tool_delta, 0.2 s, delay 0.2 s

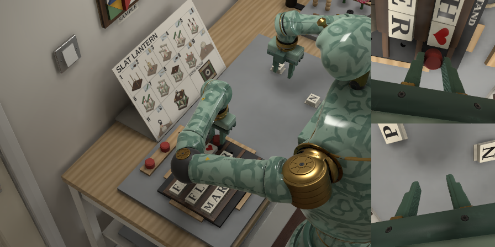R 259 1344 1351, 0 100 2, 82 1 -57, 44. L 27 1394 1114, 0 100 1, -81 0 58, 30. Base. Camera 1457, -4 76 64, 100 5 0

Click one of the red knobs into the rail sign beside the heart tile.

R500500500 L503501506500500500471
